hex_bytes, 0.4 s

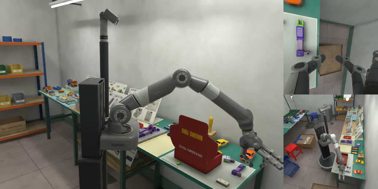R 650 642 1053, 31 94 -13, 66 -31 -68, 30, tips 0 -28 175, 30 125 157, 0 25 178, -30 125 156. Base. Camera 1558, 1 24 97, 100 -3 0

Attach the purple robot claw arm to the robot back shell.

8567CB7AC839803828BD08007B880180080080080084F8018008008008008007FD
